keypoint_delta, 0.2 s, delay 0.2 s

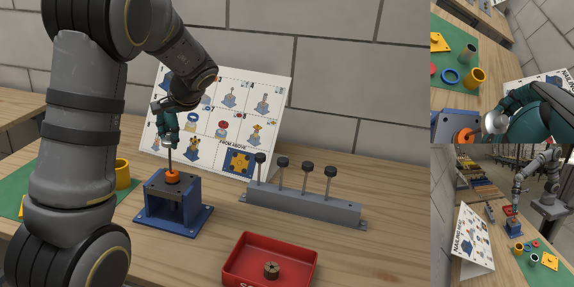R -96 398 762, 0 100 0, -49 0 87, 28, tips 13 18 104, 20 60 105, 5 58 105. Base. Camera 605, 0 47 88, 100 0 0

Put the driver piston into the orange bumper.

R502503502492500512507500486t502523493i498488496m500489496 B500500500
